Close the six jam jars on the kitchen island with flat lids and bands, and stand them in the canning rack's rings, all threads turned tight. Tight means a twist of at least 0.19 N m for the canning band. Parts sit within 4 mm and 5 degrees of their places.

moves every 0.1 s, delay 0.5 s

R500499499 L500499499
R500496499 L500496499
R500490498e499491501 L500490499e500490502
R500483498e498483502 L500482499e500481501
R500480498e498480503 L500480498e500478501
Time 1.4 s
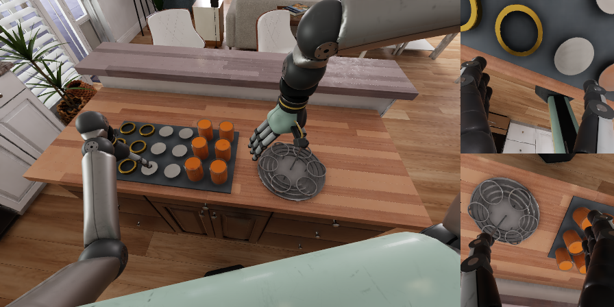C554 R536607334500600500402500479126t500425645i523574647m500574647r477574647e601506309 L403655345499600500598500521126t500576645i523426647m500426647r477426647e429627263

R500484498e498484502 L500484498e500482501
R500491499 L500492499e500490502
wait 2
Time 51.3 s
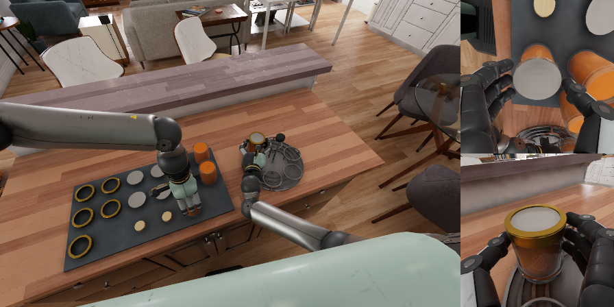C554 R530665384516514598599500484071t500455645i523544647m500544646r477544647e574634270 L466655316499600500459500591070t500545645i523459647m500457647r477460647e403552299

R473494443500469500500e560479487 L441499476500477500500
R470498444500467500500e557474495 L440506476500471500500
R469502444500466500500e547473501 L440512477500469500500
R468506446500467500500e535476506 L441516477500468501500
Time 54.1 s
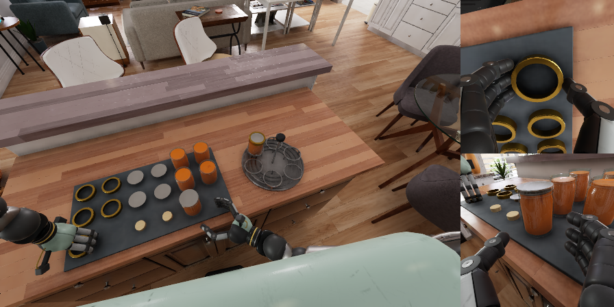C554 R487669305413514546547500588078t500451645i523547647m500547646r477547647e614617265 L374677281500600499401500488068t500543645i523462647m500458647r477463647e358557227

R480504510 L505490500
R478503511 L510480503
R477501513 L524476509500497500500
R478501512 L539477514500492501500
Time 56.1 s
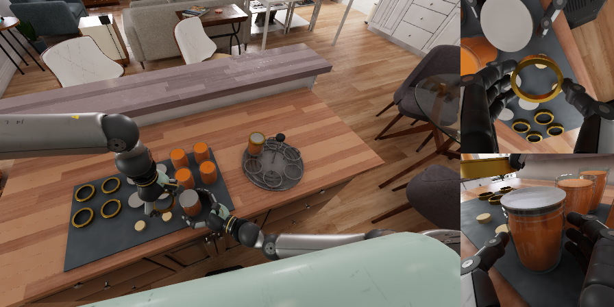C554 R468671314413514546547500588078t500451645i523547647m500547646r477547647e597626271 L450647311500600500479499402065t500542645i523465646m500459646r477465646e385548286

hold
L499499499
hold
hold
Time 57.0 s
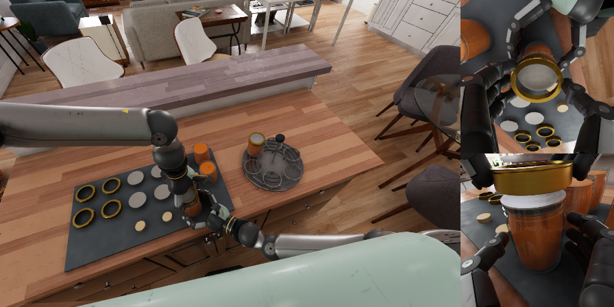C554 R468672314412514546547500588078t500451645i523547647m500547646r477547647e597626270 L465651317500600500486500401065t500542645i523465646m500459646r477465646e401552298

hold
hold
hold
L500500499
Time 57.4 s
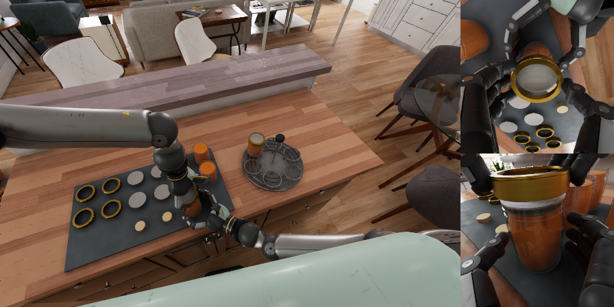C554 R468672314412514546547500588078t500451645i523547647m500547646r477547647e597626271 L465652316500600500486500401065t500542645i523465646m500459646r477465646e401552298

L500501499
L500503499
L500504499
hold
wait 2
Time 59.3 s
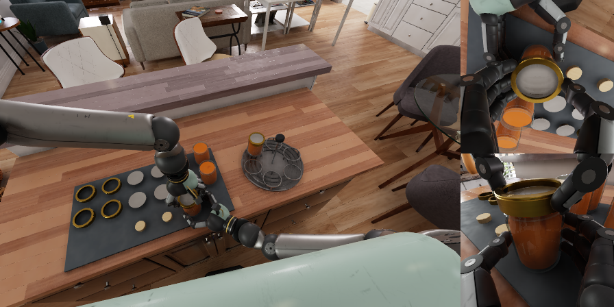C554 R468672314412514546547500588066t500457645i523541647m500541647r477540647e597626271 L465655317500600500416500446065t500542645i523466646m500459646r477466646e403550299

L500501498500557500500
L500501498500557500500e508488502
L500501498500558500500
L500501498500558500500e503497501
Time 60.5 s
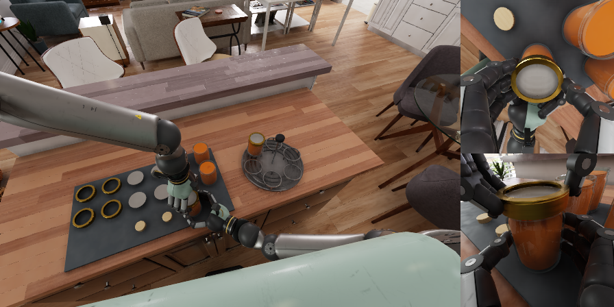C554 R467672314413514546547500588063t500459645i523540646m500540646r477540646e597626271 L465655316500600501545500589065t500542645i523466646m500459646r477466646e410537301

L499501499500555500500e498504500
L499501499500548500500
L499501499500537500500
L500501499500521500500
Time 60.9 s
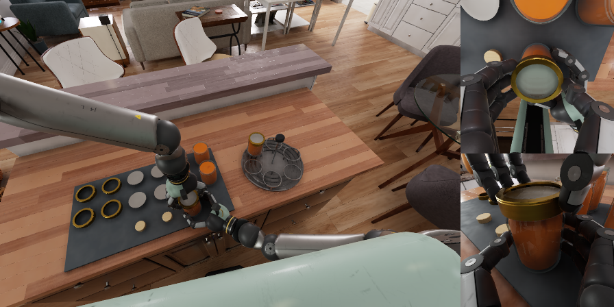C554 R468672314413514546547500588063t500459645i523540646m500540646r477540646e597626271 L465656316500600500598500522065t500542645i523466646m500459646r477466646e411537301

hold
hold
L499500499500500500500t500477496i500511498m500516498r500512498
L499500499500501500500t500492500i500504500m500506500r500504500
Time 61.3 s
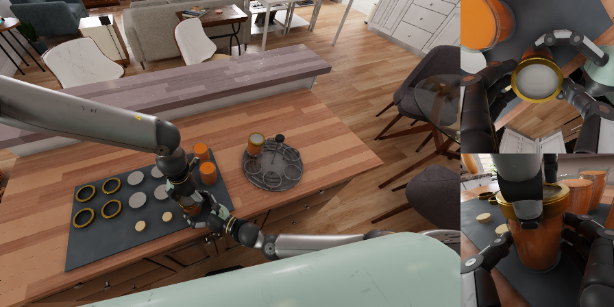C554 R467672314413514546547500588063t500459645i523540646m500540646r477540646e597626271 L465656317500600500584500445065t500542645i523466646m500459646r477466646e410538301

Lt500501500i500499500m500499500r500499500
L500501499500501500500
Li500499500m500499500r500499500
L500500498500499500500t500500499i500499500m500499500r500499500
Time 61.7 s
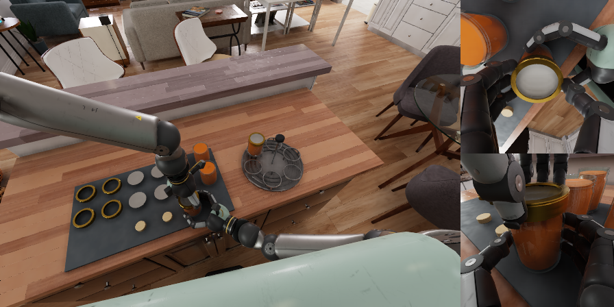C554 R467672315413514546547500588063t500459645i523540646m500540646r477540646e597626271 L465656317500600500572500430065t500542645i523466646m500459646r477466646e411537301

L500500498500485500500t500502500i500497500m500497500r500497500
L500500499500469500500t500503500i500496500m500496500r500496500
L500499499500454500500i500496500m500497500
L500499499500446500500t500501500i500497500m500499500
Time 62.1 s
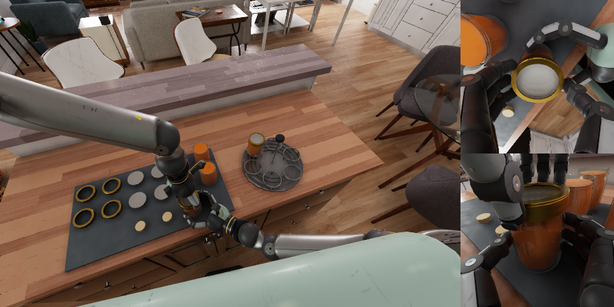C554 R467672314413514546547500588063t500459645i523540646m500540646r477540646e597626271 L465656317500600500570500429069t500544645i523464646m500458647r477465646e411537301

L500499499500443500500t500499500i500496500m500501500r500496500
L500499499500441500500m500502500r500496500
L500499499500442501500
L500499499500442501500m500502500e497511499
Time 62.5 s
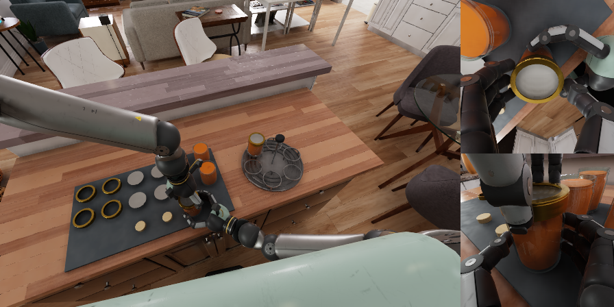C554 R467672314413514546547500588063t500459645i523540646m500540646r477540646e597626270 L465657316500600500585500447072t500545644i523462646m500455647r477462646e409539301

L500500499501442500500
L500499499501441500500
L500499499500441500500
L500499499500441500500e498509499
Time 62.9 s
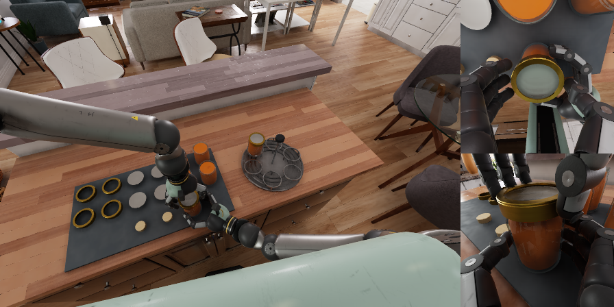C554 R468672314413514546547500588063t500459645i523540646m500540646r477540646e597626270 L465656316501600500596500529074t500546645i523458646m500455647r477458646e406545300

L500500499500442501500
L501499499500444501500
L501500499500451500500e502500501
L500499499500463500500
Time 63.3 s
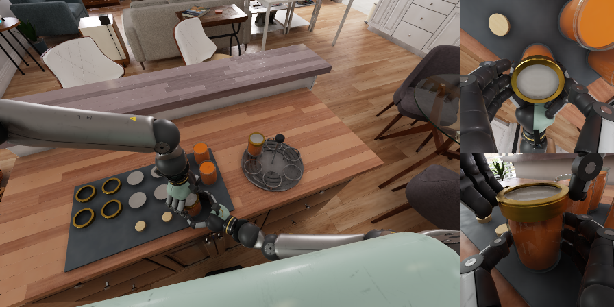C554 R467672314413514546547500588063t500459645i523540646m500540646r477540646e597626270 L465656316500600500539500592072t500546645i523457646m500456647r477457646e403551299

L500499499500479500500e502498501
hold
hold
hold
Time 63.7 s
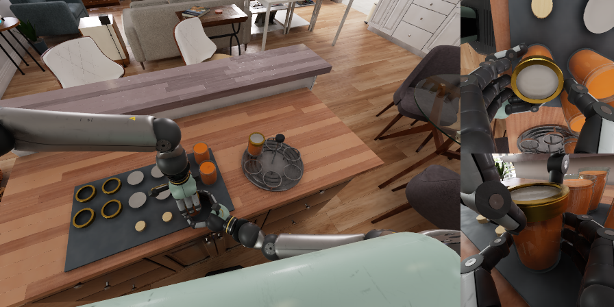C554 R468672314413514546547500588063t500459645i523540646m500540646r477540646e597626271 L465656316499600500453500588072t500546645i523457646m500456647r477457646e402555298

Lt500496500i500504500m500504500r500504500
Lt500493500i500507500m500507500r500507500
Lt500489500i500510500m500510500r500510500
Lt500500501i500505500m500499500r500505500
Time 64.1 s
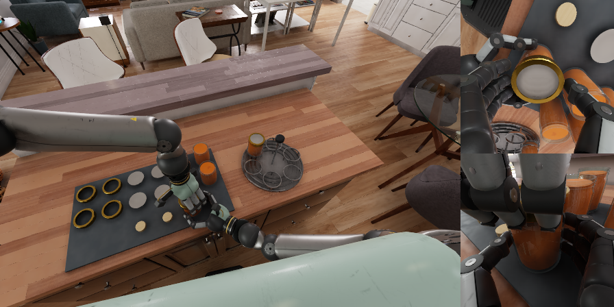C554 R468673314413514546547500588063t500459645i523540646m500540646r477540646e597626270 L465657316500600500425500567072t500546645i523457646m500456647r477457646e403554299

Lt500501500i500505500m500499500r500505500
Lt500496500i500501500m500502500r500501500
Lt500487499i500504500m500507500r500504500
Lt500480497i500507499m500510499r500507499
L499499499500509500500t500479497i500508499m500510499r500508499
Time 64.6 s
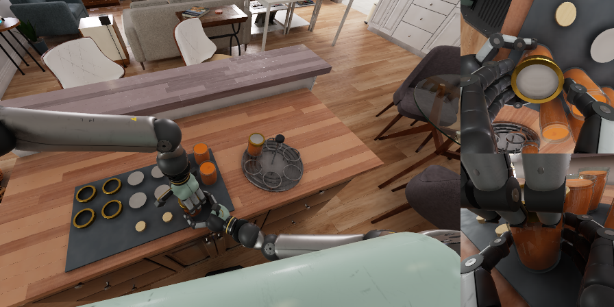C554 R468673314413514546547500588063t500459645i523540646m500540646r477540646e597626270 L465657316500600500426500567067t500543645i523463646m500458647r477462646e403554299

L500500498500525500500i500509499m500511499r500509499
L500500498500540500500
L500500498500550500500m500512499e504487503
L500500498500554500500
L500500498500557500500
L500500498500557499500
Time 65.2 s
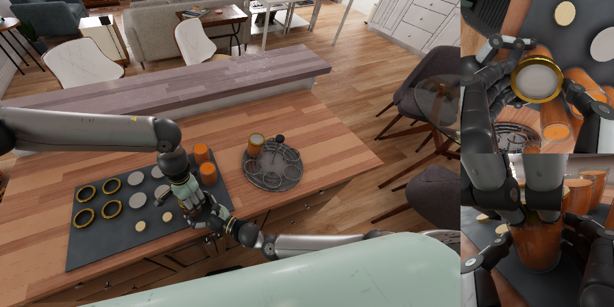C554 R468673314413514546547500588063t500459645i523540646m500540646r477540646e597626270 L465657316499600500429500571066t500542645i523465647m500458647r477465647e403554299

L499500498500557499500
L499500499500557500500e506487502
L500500499500557500500
L500500499500557500500
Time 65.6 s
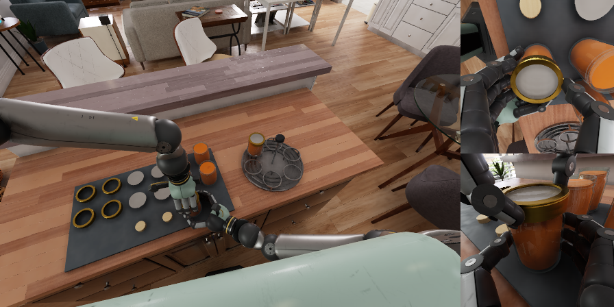C554 R468672314413514546547500588063t500459645i523540646m500540646r477540646e597626270 L465657316499600500492500600065t500542645i523465647m500458647r477465647e405549300

L499500499500557500500e508486502
L499500498500554499500
L499500499500549499500e502493500
L500500499500541500500e498502500
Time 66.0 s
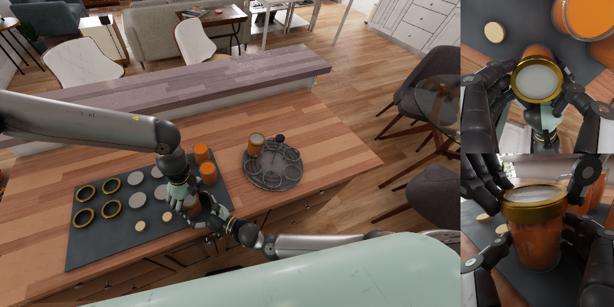C554 R468672314413514546547500588063t500459645i523540646m500540646r477540646e597626270 L465656316500600500571500571065t500542645i523465647m500458647r477465647e407544300

L500500499500533500500
L501499499500527499500i500512498r500506499
L502500501500521499500i500515498r500503500
L502499501500516499500
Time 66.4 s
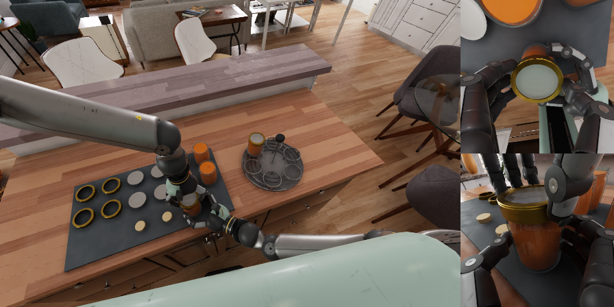C554 R467672314413514547547500588063t500459645i523540646m500540646r477539646e597626270 L465656316500600500600500494065t500542645i523465647m500458647r477465647e410538301

hold
L502499500
hold
hold
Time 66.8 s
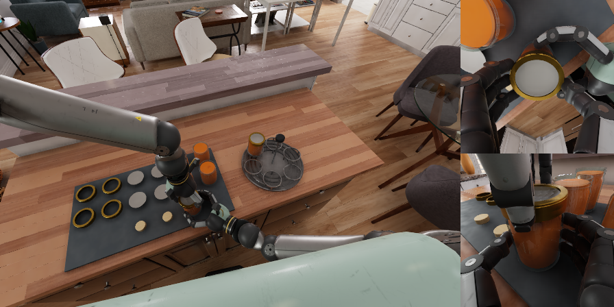C554 R468672315414514548549501587063t500459645i523539646m500539646r477538646e597627270 L465657316500600500585500447065t500541645i523462647m500458647r477469646e410538301

Rt500516498i500492500m500492500r500492500 Lt500491499i500508499m500506500r500501500
Rt500499500i500499500m500499500r500499500 L502499500501500499500t500501500i500501500m500501500r500501500
R498500497501498500500i500501500m500501500r500501500 Li500499500m500499500r500499500
Rt500499500 L502499500500500500500t500501500r500499500
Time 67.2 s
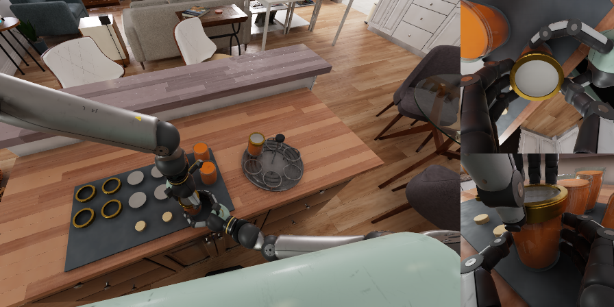C554 R468672315414514548549501587063t500459645i523539646m500539646r477538646e597627270 L465657316500600500578500437065t500541645i523462647m500458647r477469647e410537301

R498499497500499500500i500501500m500501500r500501500 L502499500500499500500i500499500m500499500r500498500
Rt500499500 Lt500501500i500499500m500499500
R498499498500500500500t500495500i500504500m500504500r500505500 L502499500500499499500t500505500i500495500m500495500r500495500
Rt500494500i500506500m500506500r500507500 L501498500500498499500t500509500i500492500m500492500r500487500
R499496498i500506500m500506500r500508500 L498490501t500506500i500494500m500492500r500483500
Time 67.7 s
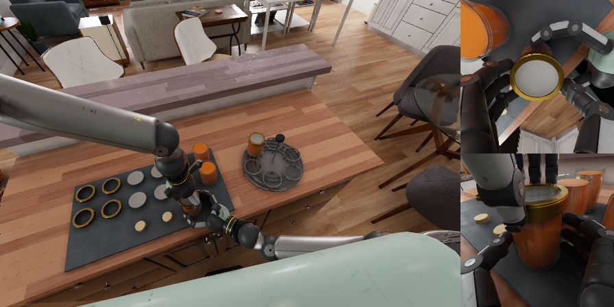C554 R468672315414514548549500587066t500457645i523542646m500541646r477540646e597627270 L465657316500600500578500438068t500543645i523460647m500457647r477468647e410537301

R499493499t500497500i500503501m500504501r500504501 L494482503501498500500t500503500m500497500r500486499
R500492500500499500500i500500501m500501501r500500501 L488482505501490500500m500501500r500495500
R500492500i500499500m500499500 L483486507500480500500m500503500r500501500
R499492500500499500500m500498500r500498500 L479491509499468500500m500504500
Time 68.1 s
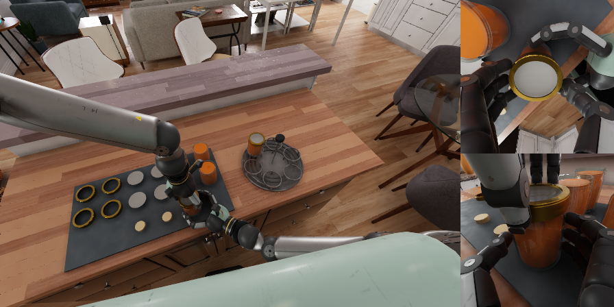C554 R468672314414514549549500587071t500455645i523544646m500544646r477543646e597627269 L465657316500600500579499439073t500545645i523457647m500454647r477464647e410538301

R499493499 L475494512500457501500
R499493499500499500500 L474497512500452501500
R499493499 L475499511500451500500e482507490
R500495500501499500500 L476499511500451500500e485506491
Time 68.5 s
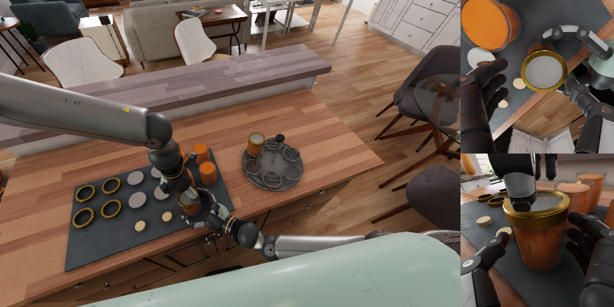C554 R467670314413514548548500588079t500452645i523548647m500549647r477548647e597626270 L461650318501600501586500448082t500549645i523453647m500449647r477450646e406534299

L477500510500451501500
L478503510501450501500
L479507510501450500500
L480511509500449500500
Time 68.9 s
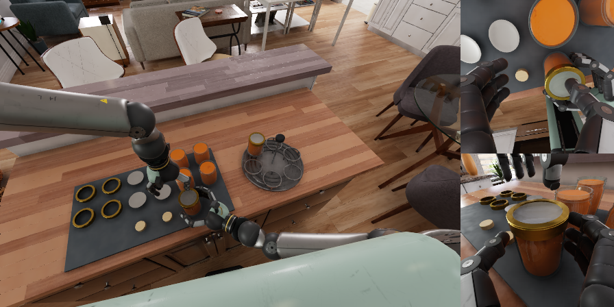C554 R467667314413514547547500588078t500452645i523547646m500547646r477547647e599625271 L451648323500600500599500511078t500549645i523453647m500452647r477452647e398535294

L482516507500450501500
L487522506500451501500e497519500
L492526504500453500500
L497527501501462500500
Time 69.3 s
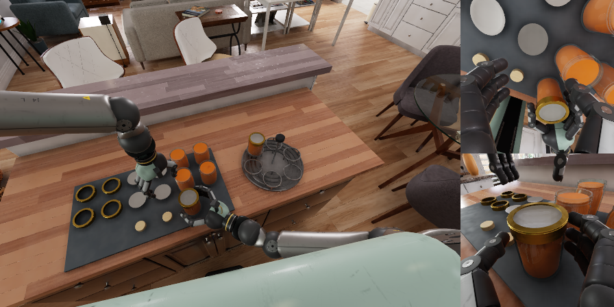C554 R467666315412514546547500588078t500452645i523547646m500547646r477547647e599625271 L441649328500600500565500576078t500549645i523453647m500452647r477453647e391539290

L499526499501474501500
L500524499500486501500
L501520499500496500500
L501511499
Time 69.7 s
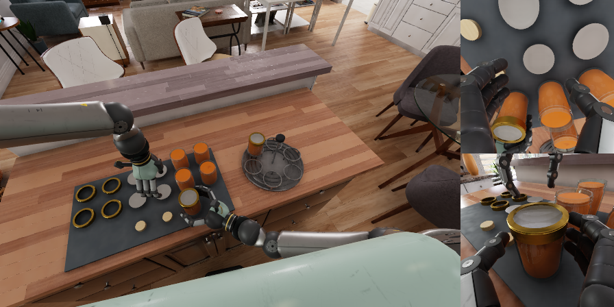C554 R467666315412514546547500588078t500452645i523547646m500547646r477547647e599625271 L434658332500600500495500600078t500549645i523453647m500452647r477453647e388547288

L500502499501500500500
hold
hold
hold
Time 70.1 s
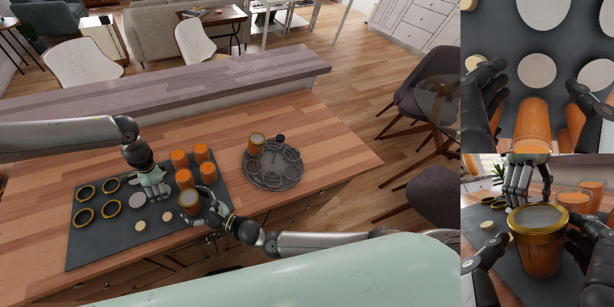C554 R467666315412514546547500588078t500452645i523547646m500547646r477547647e599625271 L433669332499600499462500593078t500549645i523453647m500452647r477453647e389557289

hold
hold
L501499499
hold
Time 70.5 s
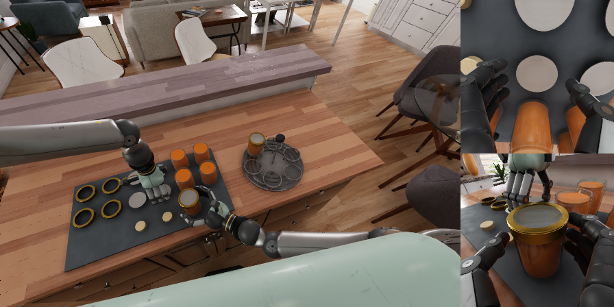C554 R467666315412514546547500588078t500452645i523547646m500547646r477547647e599625271 L433671332500600500462500593078t500549645i523453647m500452647r477453647e389559289

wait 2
L501505499t500498500i500502500m500503500r500503500
L501510500t500499500i500500499m500501500r500501500
L501512499t500498500i500501500r500501500
L501510499t500499500i500501500m500502500r500502500
L500506499i500501500m500501500r500501500
Lt500498500i500502500
Li500502500m500501500r500501500
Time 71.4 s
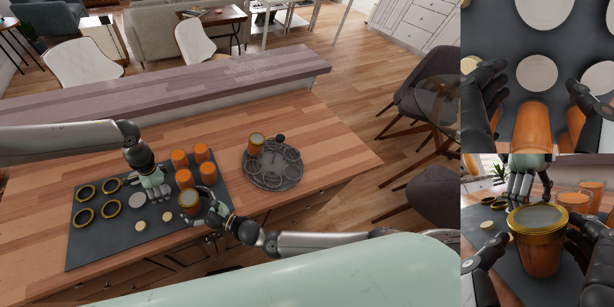C554 R467666315412514546547500588078t500452645i523547646m500547646r477547647e599625271 L433672332500600500462500593078t500549645i523453647m500453647r477453647e390559289

Li500501500r500502500
Rt500501500i500498500m500498500r500499500 Lt500500499i500501500
Rt500504500i500494500m500495500r500495500 Lt500497500i500504500m500504500r500505500
Rt500508500i500491500m500491500r500492500 Lt500496500i500505500m500505500r500505500
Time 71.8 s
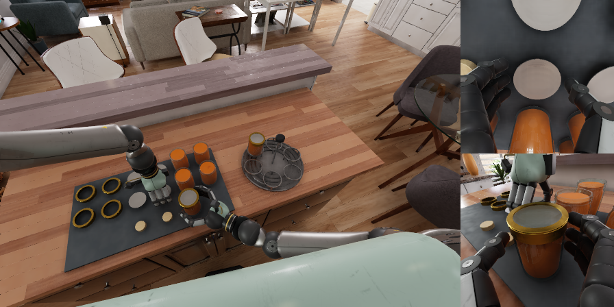C554 R467666315412514546547500588078t500452645i523547646m500547646r477547647e599625271 L433676332500600500462500593075t500547645i523454647m500455647r477455647e391562289

Rt500511500i500494500m500489500r500489500 Lt500495500r500505500
Ri500501500m500499500r500501500 Lt500495500i500505500m500505500r500504500
Rt500504500i500498500m500498500r500499500 Lt500499500i500500499m500500499r500500499
Rt500515498i500491499m500492499r500493499 Lt500498500i500501500m500502500r500501500
Rt500525495i500483498m500484498r500484498 Lt500498500
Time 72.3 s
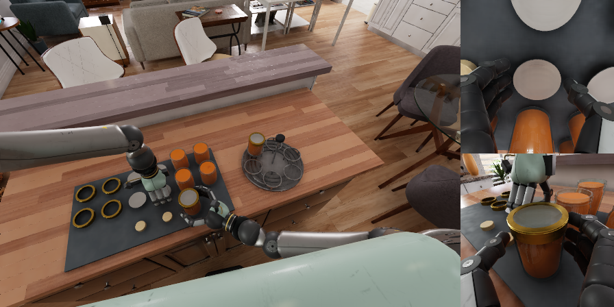C554 R467666315412514546547500588074t500453645i523545646m500544646r477545647e599625271 L433676332500600500462500593071t500545645i523457647m500457647r477458647e391562289

Rt500528493i500482498m500482498r500482498 L500497499t500497500i500502500r500502500
Rt500530492i500480498m500481497r500481497 L501488499
R501497498 L501477499m500503500
R503491499i500481498 L500462499e495477499
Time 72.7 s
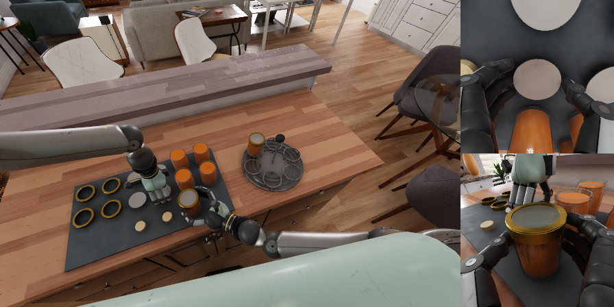C554 R467666315412514546547500588066t500458645i523544646m500542647r477542647e599625271 L433676332500600500462500593065t500542645i523461646m500459647r477461646e391562289

R507484500500501500500 L503451500r500501500e496469499
R518482504500503500500 L512451503t500497500i500501500
R531484507500505501500 L522459507
R544490510500507501500e529484496 L537473513
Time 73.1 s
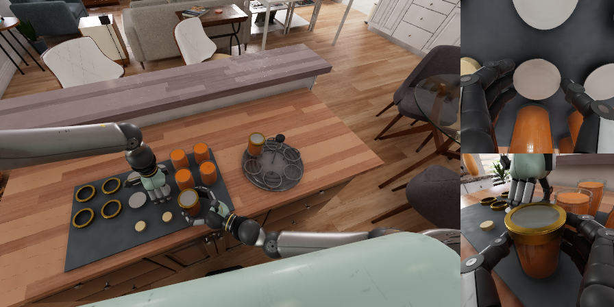C554 R467666314412514546547500588063t500459645i523541646m500540646r477540647e599625271 L433673332500600500462500593064t500541645i523462646m500459647r477463646e390561289

R551492513501508501500 L550486519
R555494514501508500500 L557494521
R557494514500508500500 L560498521
R556494513500509501500 L556500519
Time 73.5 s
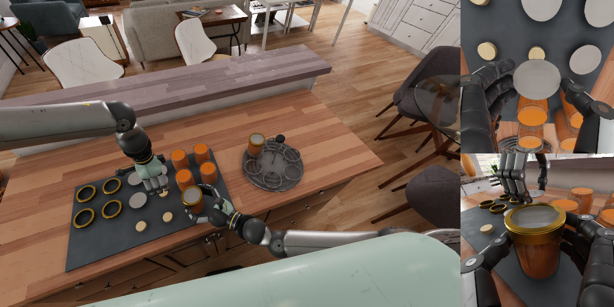C554 R473661316414515549549500587063t500459645i523541647m500540646r477540647e604623271 L437654333500600501462499593063t500541645i523462646m500460647r477463646e389550289

R555494513501509501500e524475495 L549502516e551504518
R553495514501508500500e522474499 L535503512
R552495518500508500500 L522503508
R550495521500508500500 L509502503
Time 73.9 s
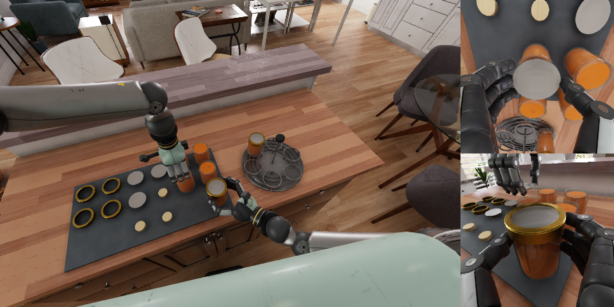C554 R495658322420514558559500581063t500459645i523541647m500539646r477540647e617614268 L458648342500600500462500593063t500541645i523463646m500460647r477463646e403547298

R550496523500508500500
R549497527501507500500
R548498529501507500500
R547498532500507500500
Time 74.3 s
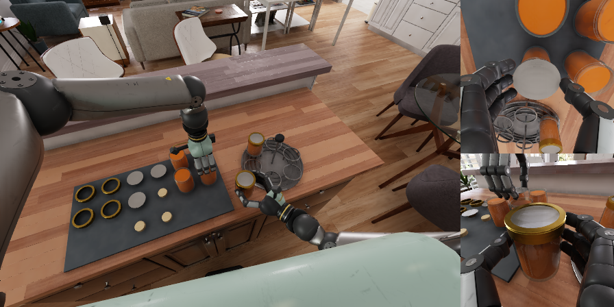C554 R519656330428514568569500573063t500459645i523541647m500539646r477540646e628601265 L476649350499600500462500593063t500540645i523463646m500460647r477463646e423549307

R545498534500505500500
R542498538
R535498541e499494512
R525496546500496499500
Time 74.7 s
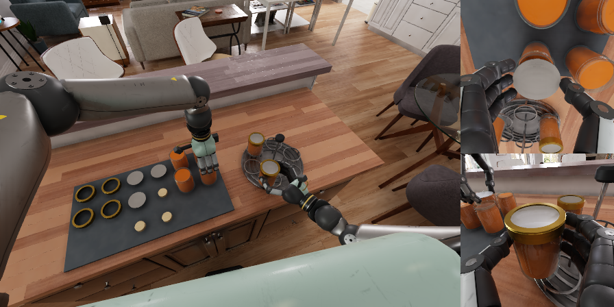C554 R539655340435514575575500566063t500459645i523541647m500539646r477540646e635591265 L478650350500600500462500593063t500540645i523463646m500460647r477463646e426550307

R511496547500491499500
R497496549500486500500
R486497548500482500500
R480496544500484499500
